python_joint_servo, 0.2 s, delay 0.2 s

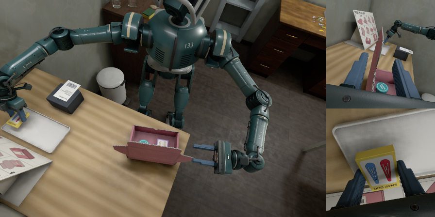R joints 79 73 -79 51 -89 70 -11, 493 -663 851, 31 -6 -95, 21 98 1, 51. L joints 78 41 -73 61 -13 71 96, 585 135 1044, 1 -100 0, -100 -1 4, 40. Torso joints 302. Base. Camera 770 -29 1632, -51 3 -86, -13 98 12
right.servo_j([1.371, 1.274, -1.372, 0.896, -1.558, 1.226, -0.185])
right.gripper.move(0.051)
left.servo_j([1.360, 0.717, -1.276, 1.065, -0.231, 1.244, 1.672])
left.gripper.move(0.040)
torso.move(0.302)
base.move(0.000, 0.000, 0.000)

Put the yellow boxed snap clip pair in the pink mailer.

right.servo_j([1.381, 1.275, -1.368, 0.899, -1.565, 1.239, -0.183])
right.gripper.move(0.049)
